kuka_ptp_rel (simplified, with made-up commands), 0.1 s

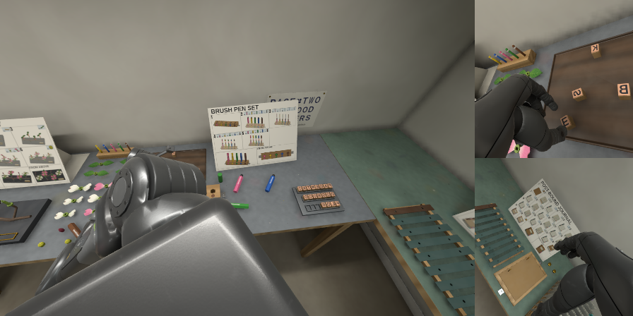R joints -7 119 22 99 109 -62 21, 442 -412 481, 0 0 -100, 100 0 0, 96, tips 15 -12 123, 21 106 124, 4 106 125, -13 107 122, -28 104 102. L joints -47 11 66 113 19 -70 50, -27 644 58, 0 0 -100, 9 -100 0, 15, tips 15 -26 124, 15 -68 125, 6 -44 74, -9 -40 66, -22 -39 60. Torso joints 380. Base. Head 57 48. Camera 31 65 670, 37 55 -75, 83 -55 0

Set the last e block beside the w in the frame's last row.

L: PTP_REL {A1 0.28, A2 -0.18, A3 -0.25, A4 -0.24, A5 -0.45, A6 0.19, A7 0.20}
L: GRIP(15.3)
